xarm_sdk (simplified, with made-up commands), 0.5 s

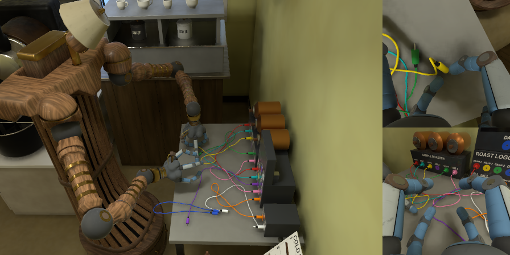R 570 28 148, 69 70 -18, 41 -58 -70, 76, tips 0 -48 179, 47 0 179, 0 48 179, -48 0 179. L 477 288 18, 0 1 -100, -92 -38 -1, 23, tips 0 21 163, 145 0 158, 0 -21 163, -146 0 157. Base. Camera 950 -1029 1328, -27 72 -64, 95 31 -5
right.set_servo_cartesian([570.4, 27.6, 148.0, -104.2, -43.7, -34.8])
right.set_gripper_position(332)
right.move_thumb(0.0, -48.0, 178.9)
right.move_index(47.2, 0.1, 178.9)
right.move_middle(-0.3, 47.8, 178.6)
right.move_ring(-48.1, 0.1, 179.0)
left.set_servo_cartesian([477.1, 287.8, 17.5, -179.7, 0.4, -67.6])
left.set_gripper_position(98)
left.move_thumb(0.0, 21.1, 162.9)
left.move_index(145.4, -0.2, 158.2)
left.move_middle(0.1, -21.1, 162.9)
left.move_ring(-145.9, 0.0, 157.4)
base.move(0.0, 0.0, 0.0)

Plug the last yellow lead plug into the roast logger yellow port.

right.set_servo_cartesian([570.2, 27.9, 148.0, -104.3, -43.7, -34.9])
right.move_thumb(0.0, -48.1, 179.2)
right.move_index(47.5, 0.0, 179.0)
right.move_middle(-0.2, 48.3, 179.1)
right.move_ring(-48.0, 0.2, 179.1)
left.set_servo_cartesian([476.8, 287.8, 4.5, -179.7, 0.3, -67.9])
left.move_thumb(0.0, 20.6, 162.9)
left.move_index(147.4, -0.2, 156.2)
left.move_middle(0.1, -20.8, 162.0)
left.move_ring(-145.8, 0.0, 158.0)
base.move(-0.1, 0.0, 0.0)
